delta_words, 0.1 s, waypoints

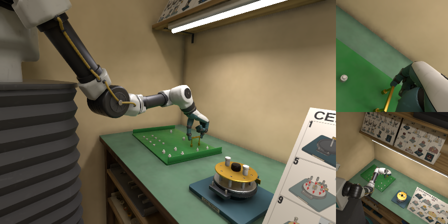R 140 268 829, 0 100 -1, 87 0 49, 33, tips 15 12 125, 15 77 125, 7 44 75, -10 40 66, -21 39 60. Base. Camera 323, 1 19 98, 100 -4 0

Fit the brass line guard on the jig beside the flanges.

R right 0 cw 1 close 3t500501500i500498500m500500499r500500499l500499499 B500500500
